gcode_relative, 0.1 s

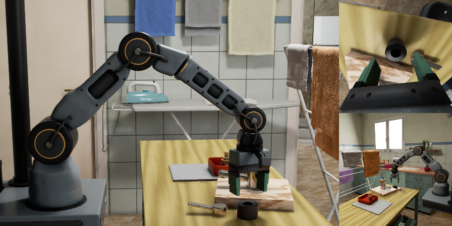R 569 -10 82, 0 0 -100, -94 -33 0, 74. Base. Camera 272 -1264 493, 7 98 -16, 100 -7 0

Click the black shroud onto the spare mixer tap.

G91 G1 X-0.5 Y-0.4 Z-5.1 A0.0 B0.1 C2.0 S73.6
